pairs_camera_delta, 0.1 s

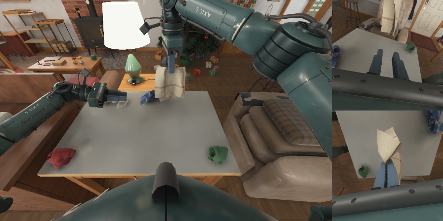R 18 -158 467, 0 70 71, -18 -70 69, 3. L -181 -61 519, 96 5 28, 17 69 -70, 22. Base. Head 0 45. Camera 1321, 0 -71 -71

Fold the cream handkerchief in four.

R: position x=+0 y=+0 z=+0 grip=+1 | L: position x=+28 y=+1 z=+1 rotation rx=+0.5 ry=+3.5 rz=+0.7 | base forward=+0 left=+0 turn_left=+0.0
